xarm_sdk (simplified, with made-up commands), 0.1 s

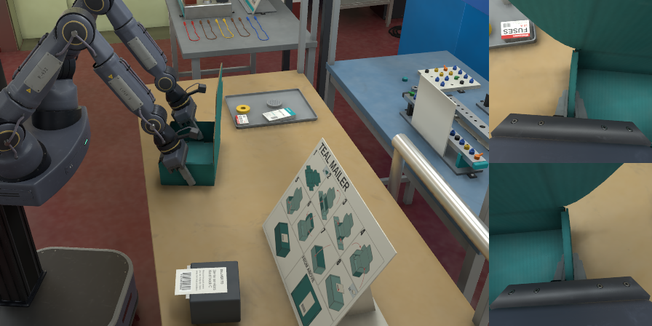R 544 -94 21, 41 1 -91, 4 -100 0, 9. L 536 146 32, 43 2 -90, 3 -100 0, 8. Base. Camera 799 -1392 977, -6 82 -56, 100 7 0
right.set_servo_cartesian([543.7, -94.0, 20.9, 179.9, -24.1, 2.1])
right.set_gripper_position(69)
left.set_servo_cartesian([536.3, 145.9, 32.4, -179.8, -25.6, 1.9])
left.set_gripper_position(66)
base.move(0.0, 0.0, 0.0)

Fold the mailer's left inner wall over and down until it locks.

right.set_servo_cartesian([544.2, -93.1, 9.2, 179.9, -26.0, 2.2])
right.set_gripper_position(34)
left.set_servo_cartesian([536.9, 146.1, 27.7, -180.1, -26.0, 2.5])
left.set_gripper_position(60)
base.move(0.0, 0.2, 0.0)
